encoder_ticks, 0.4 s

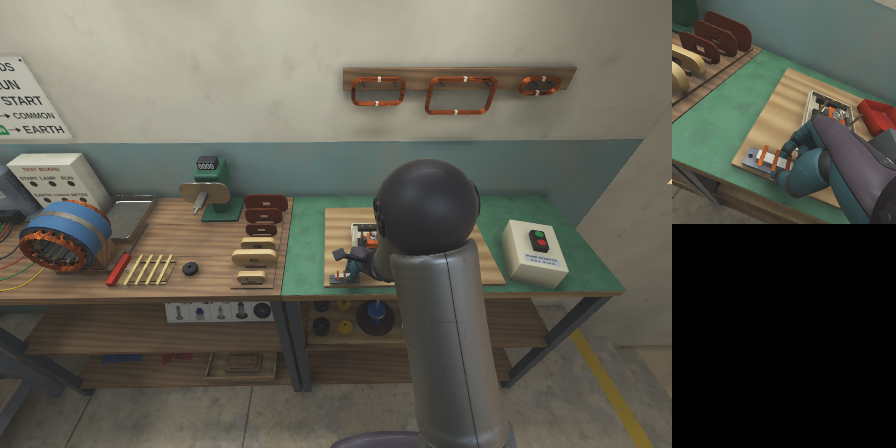R joints -22 38 -14 114 -54 -21 76, 547 153 35, -2 32 -95, 100 4 0, 4, tips 15 32 124, 16 58 126, 7 44 65, -10 40 58, -21 40 52. Torso joints 660. Camera 25 159 730, 72 4 -69, 6 -100 0
1795,2482,1883,3343,1434,1815,2916,4,15,32,124,16,58,126,7,44,65,-10,40,58,-21,40,52,660

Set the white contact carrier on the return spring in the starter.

1933,2431,1990,3273,1110,1879,3169,0,16,42,121,18,45,122,7,44,63,-10,42,57,-21,41,51,660
